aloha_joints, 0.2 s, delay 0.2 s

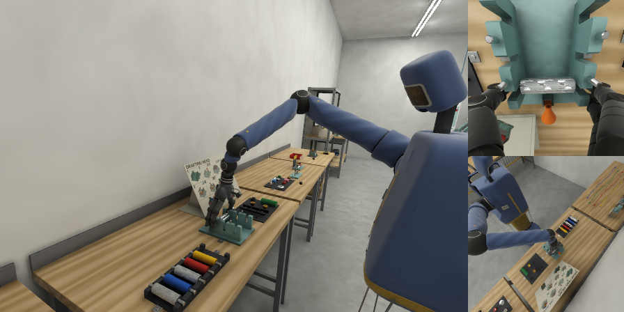R joints 116 6 -125 96 -54 17 86, 786 87 921, 9 3 -100, -5 100 2, 135, tips 0 -76 178, 15 80 177, -15 84 179. Torso joints 656. Base. Camera 124 909 1455, 58 -79 -21, -80 -60 5
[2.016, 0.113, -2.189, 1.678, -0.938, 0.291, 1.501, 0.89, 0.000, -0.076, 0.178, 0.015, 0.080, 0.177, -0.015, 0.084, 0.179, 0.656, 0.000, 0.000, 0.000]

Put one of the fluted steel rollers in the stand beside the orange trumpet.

[2.012, 0.112, -2.191, 1.677, -0.938, 0.288, 1.496, 0.81, 0.000, -0.058, 0.179, 0.015, 0.054, 0.180, -0.015, 0.089, 0.178, 0.657, 0.000, 0.000, 0.000]
